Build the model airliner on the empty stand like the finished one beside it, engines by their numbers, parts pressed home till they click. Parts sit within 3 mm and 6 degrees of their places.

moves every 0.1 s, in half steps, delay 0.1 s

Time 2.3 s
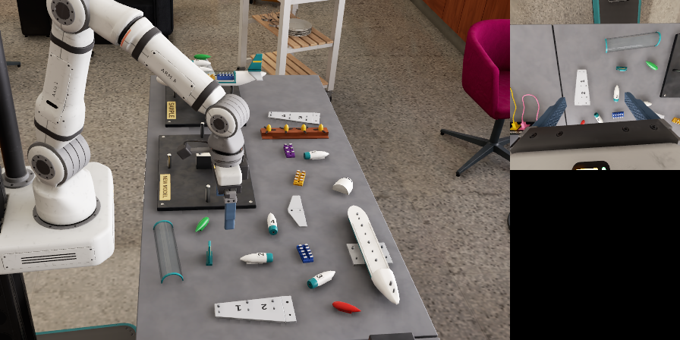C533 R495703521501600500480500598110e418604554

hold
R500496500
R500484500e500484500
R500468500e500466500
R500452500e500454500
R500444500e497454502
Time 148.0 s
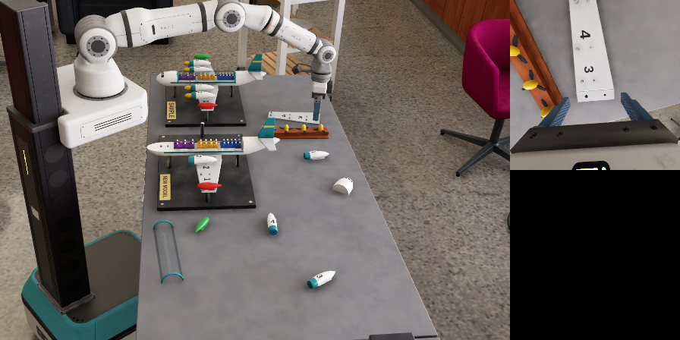C533 R567758741501600501511499599096e486662714

hold
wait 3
R500514500
R500528503
R500534503
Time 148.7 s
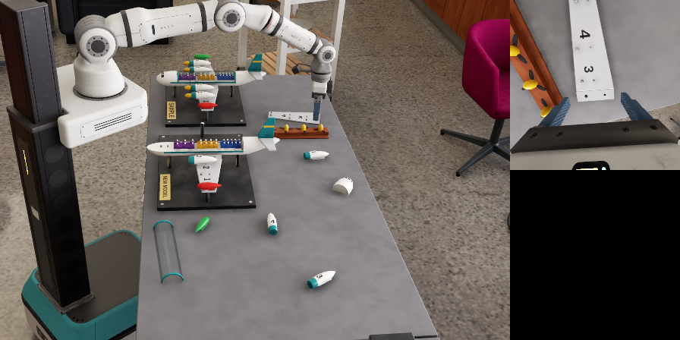C533 R567759741501600501511499599096e486662714

R500526500500500500460
R499516498500500500460
R500504500500500500460
R500500500500500500460
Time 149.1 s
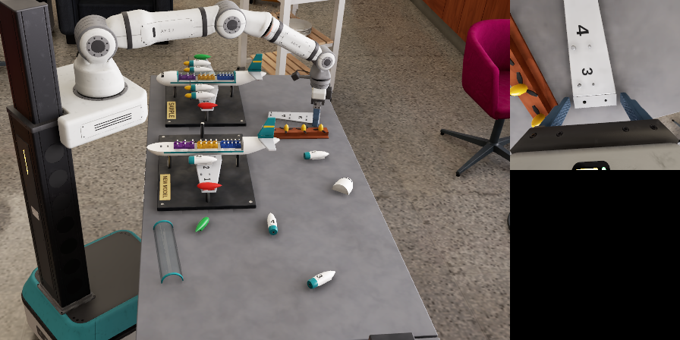C533 R567764741501600501511499599090e486667714

R500500500500500500460
R499500498500500500490
R499500498500500500490
R500500500500500500490
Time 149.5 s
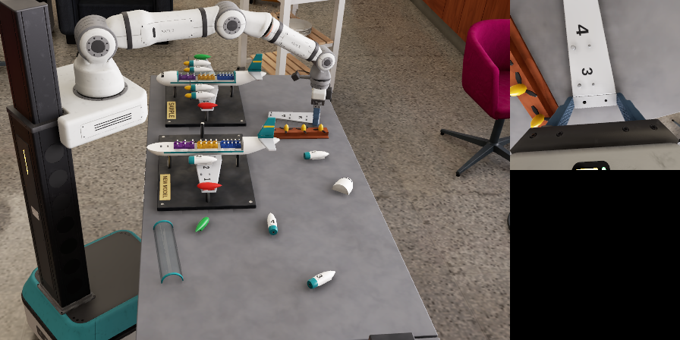C533 R567764741501600501511499599079e486667714

hold
hold
hold
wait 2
R497476500
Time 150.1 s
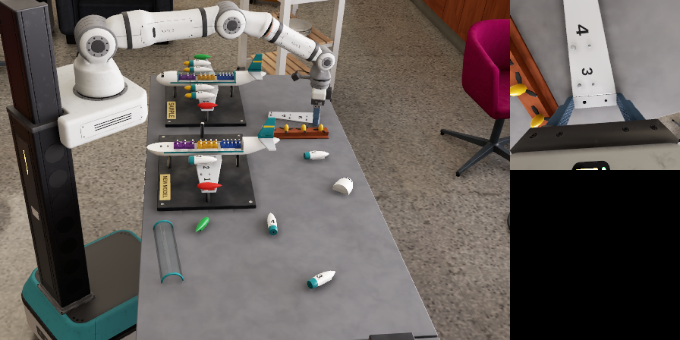C533 R567764741501600501511499599079e486667714

R494450495
R480418482500506500500
R460406465500512500500
R436406445500518500500
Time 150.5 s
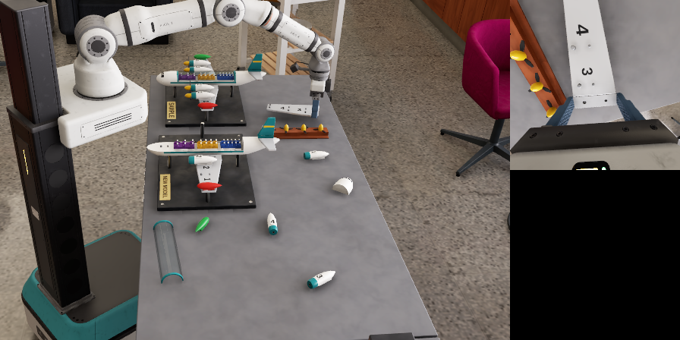C533 R565753739501600501514499599079e485657713

R414420429498524501500
R399442417500532503500
R393458412500536503500
R390474409500540503500
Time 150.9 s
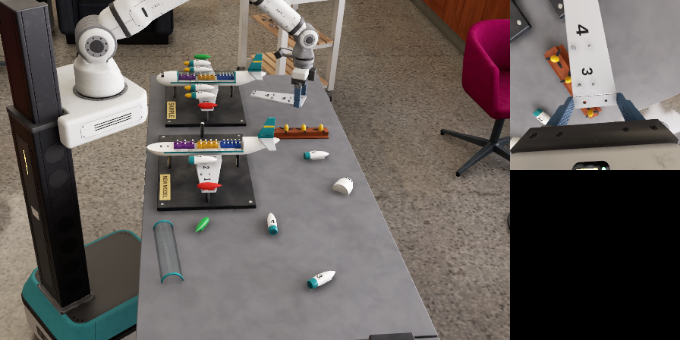C533 R547739725502600501532499595079e476627706

R390482409498542501500
R389490407498544501500
R389494407501544502500
R389498407501546502500
